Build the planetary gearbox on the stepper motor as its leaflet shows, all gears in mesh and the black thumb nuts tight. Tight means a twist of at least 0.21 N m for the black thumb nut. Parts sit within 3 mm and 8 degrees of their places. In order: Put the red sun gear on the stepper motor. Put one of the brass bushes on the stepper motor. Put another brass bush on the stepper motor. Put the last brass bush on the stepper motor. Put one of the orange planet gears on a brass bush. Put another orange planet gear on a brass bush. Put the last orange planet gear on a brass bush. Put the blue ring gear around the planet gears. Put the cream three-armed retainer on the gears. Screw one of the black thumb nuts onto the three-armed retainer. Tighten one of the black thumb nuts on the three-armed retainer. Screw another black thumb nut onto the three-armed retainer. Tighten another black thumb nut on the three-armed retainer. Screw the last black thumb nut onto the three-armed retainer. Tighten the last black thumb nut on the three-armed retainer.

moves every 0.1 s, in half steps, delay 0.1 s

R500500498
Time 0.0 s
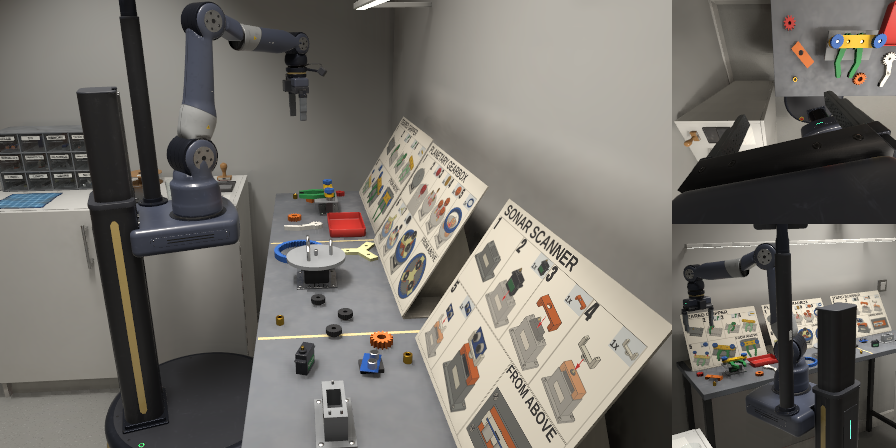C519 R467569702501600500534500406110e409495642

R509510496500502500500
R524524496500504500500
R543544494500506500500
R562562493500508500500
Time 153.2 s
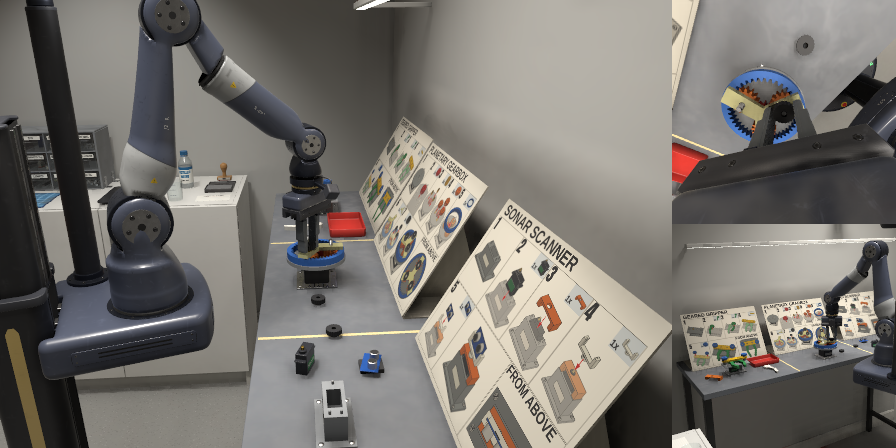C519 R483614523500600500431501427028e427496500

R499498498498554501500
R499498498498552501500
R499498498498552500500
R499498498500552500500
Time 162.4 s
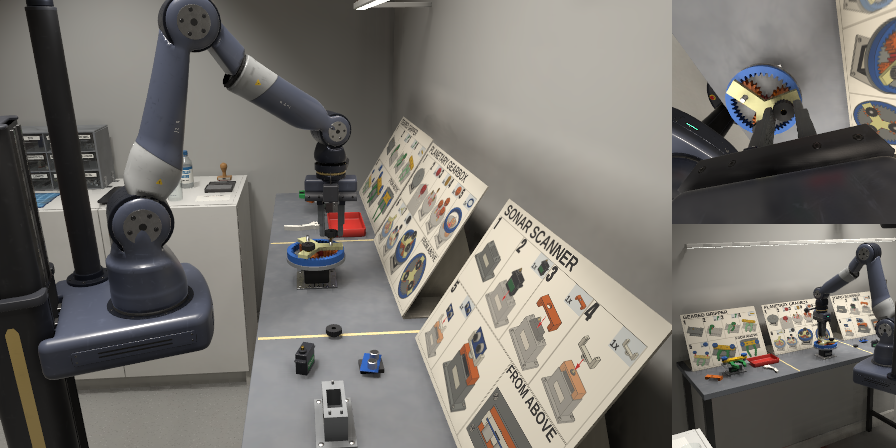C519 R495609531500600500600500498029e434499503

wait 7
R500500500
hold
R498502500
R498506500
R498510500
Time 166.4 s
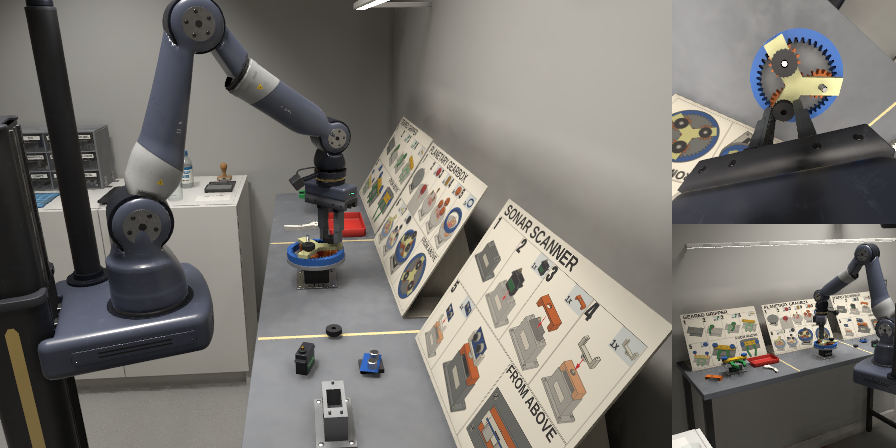C519 R495612531500600500426500567029e436500504

R500502498500514500500
hold
hold
R500500498
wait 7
R500500498500500500510
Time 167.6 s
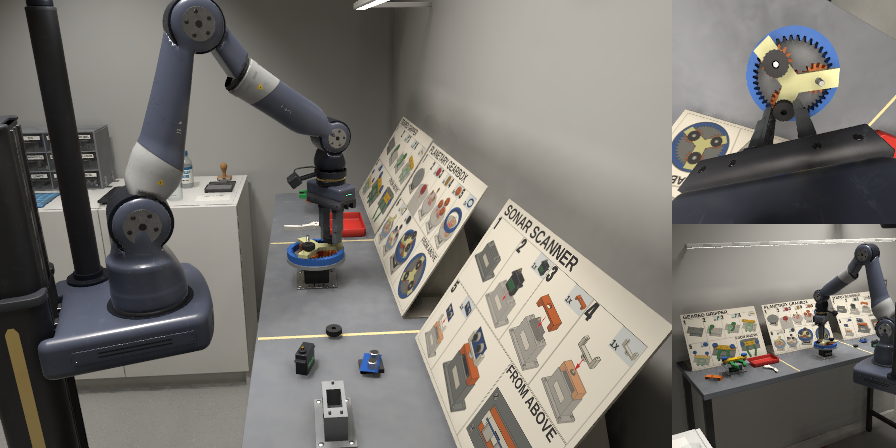C519 R495612531500600500433500575029e436500504

R500500498500500500508
hold
R498498500
hold
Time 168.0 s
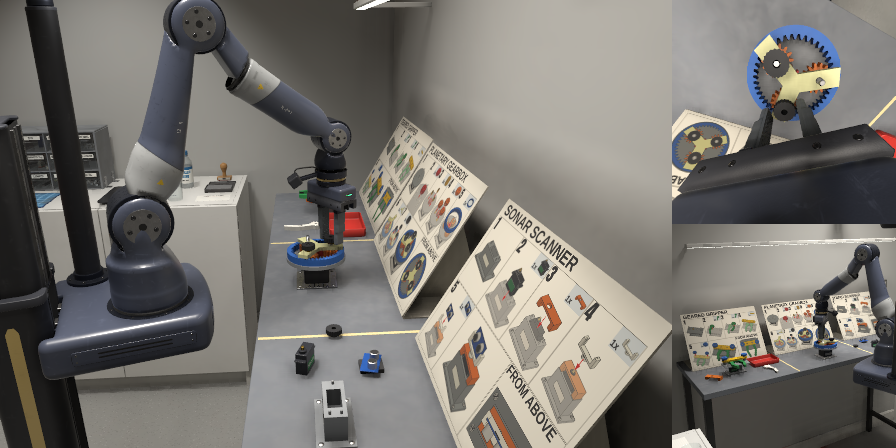C519 R495612531500600500433500575037e436500504

R498500500500484500500
R499502498500460500500
R500502498500434500500
R500502500500412500500
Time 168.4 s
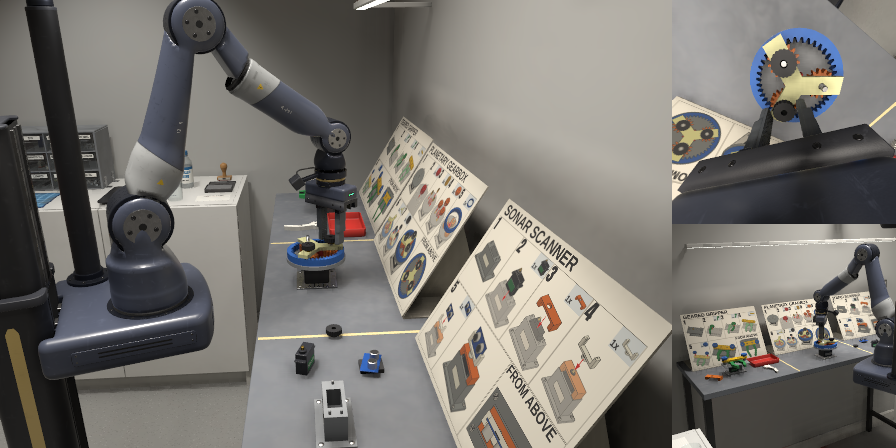C519 R495613531500600500420500559037e436500504

R498500500500398500500
R498500500502392500500
R500498498502392500500
R500498498502392500500
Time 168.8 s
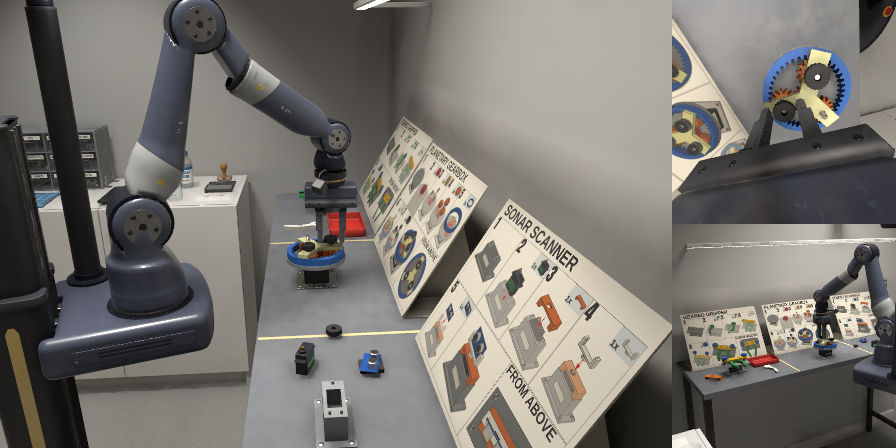C519 R495613531500600500401500487037e436500505

R499498498500394500500
R498500500500392500500
R498500500500394500500
R500500498502394500500
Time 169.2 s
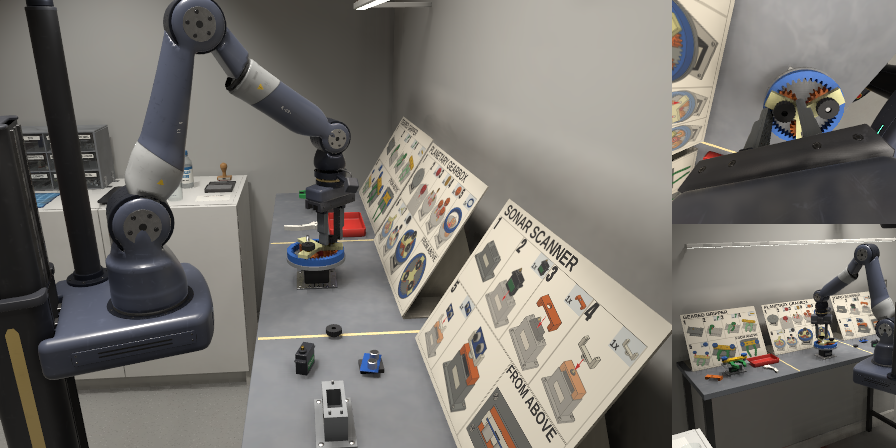C519 R495613531500600500448500415037e436500505

R500500498502392500500
R498500500500392500500
R498498500500392500500
R499498498500392500500
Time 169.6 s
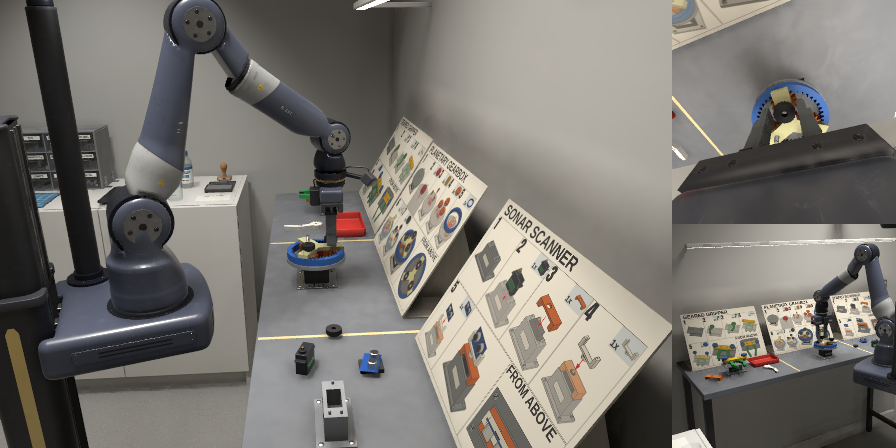C519 R495613531500600500516500401037e436500504

R500500498500394500500
R500500500500392502500
R500500500501392502500
R499498498502392500500
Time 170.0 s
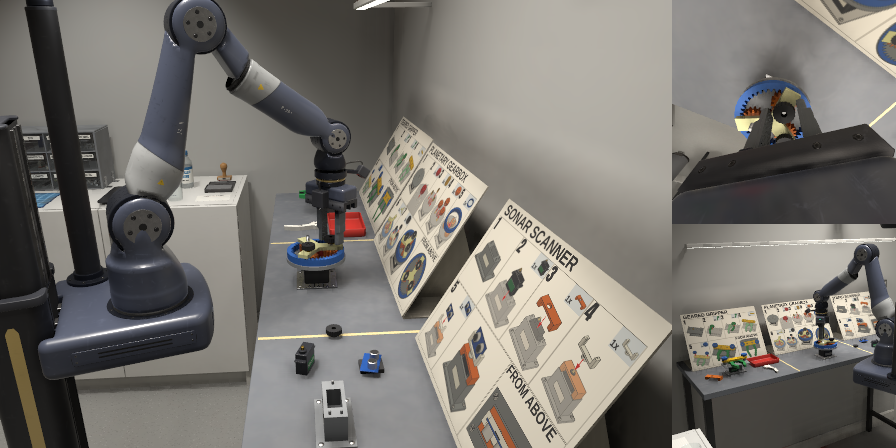C519 R495613531500600500587500451037e436500505

R499498498502394500500
R498498500500394500500
R500500500500394500500
R499500498502392500500
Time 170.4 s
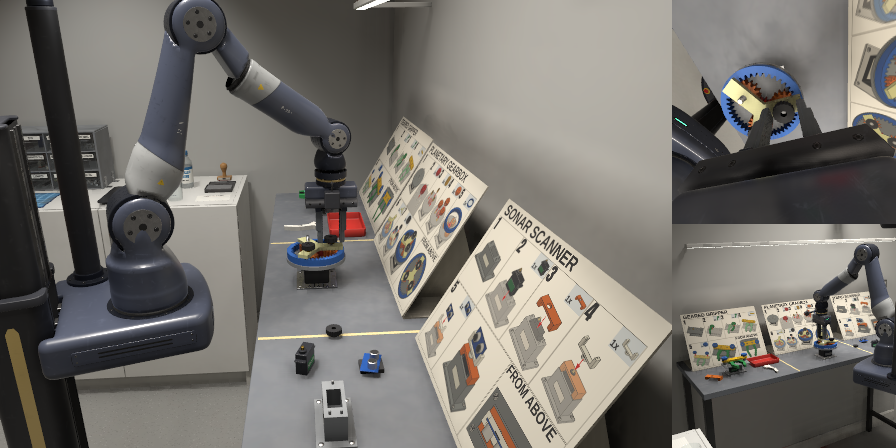C519 R495613531500600500596500528037e436500505

R499500498502392500500
R499498498502394500500
R500498500500392500500
R500500500502392499500
